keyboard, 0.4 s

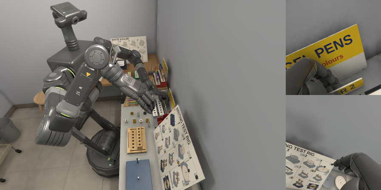R -40 403 397, 0 100 0, 97 0 -25, 96, tips 15 -12 123, 21 106 124, 4 106 125, -13 107 122, -28 104 102. L 144 886 855, 19 94 -28, -98 17 -9, 0, tips 15 -41 125, 24 -55 126, 7 -55 126, -10 -40 64, -22 -39 58. Base. Camera 928, -3 67 74, 100 4 0

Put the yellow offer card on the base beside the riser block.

L> r32 ring 0 0 -2 little 1 -1 -1
